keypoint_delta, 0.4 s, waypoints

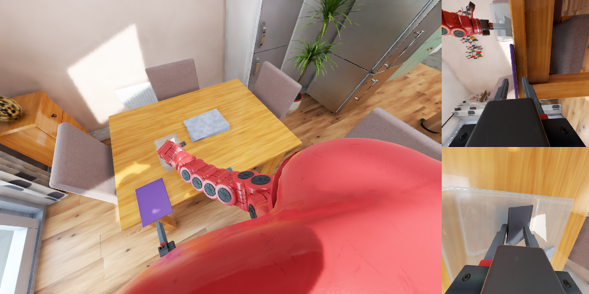R -308 790 495, -23 86 46, -39 -51 77, 36. L -308 832 95, -47 0 88, 0 100 0, 30. Camera 834, 0 83 56, 100 0 0

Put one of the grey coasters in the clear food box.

R508473483505504491504508493 L500500500500500500500500500
